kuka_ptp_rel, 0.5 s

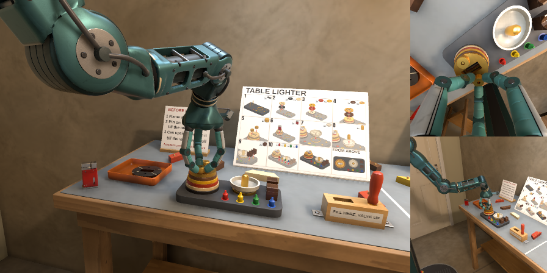R joints 15 26 73 28 -76 129, 554 -79 88, -7 -4 -100, -81 -58 7, 17, tips 0 -17 151, 14 8 151, -15 8 152. Torso joints 833. Base. Camera 26 -308 300, 90 38 -24, 39 -92 4

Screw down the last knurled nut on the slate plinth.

PTP_REL {A1 -2.09, A2 -2.22, A3 3.62, A4 -11.29, A5 6.41, A6 21.47}
GRIP(1.8)
